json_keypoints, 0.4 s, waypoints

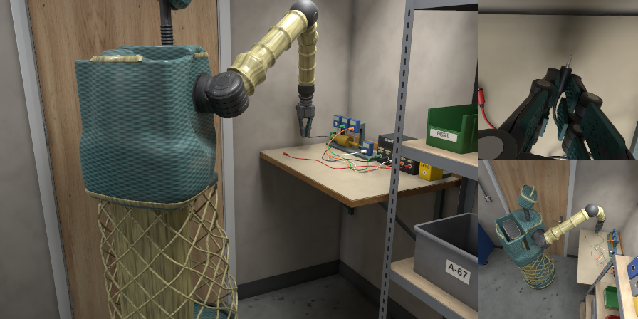R 823 -297 89, -1 0 -100, 51 -86 0, 10. Base. Camera -1252 -855 564, 88 39 -28, 41 -91 -2
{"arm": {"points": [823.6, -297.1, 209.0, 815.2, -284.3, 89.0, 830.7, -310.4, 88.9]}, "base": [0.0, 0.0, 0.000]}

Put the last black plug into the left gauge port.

{"arm": {"points": [841.7, -318.7, 240.0, 840.0, -309.0, 120.0, 840.8, -329.2, 120.1]}}
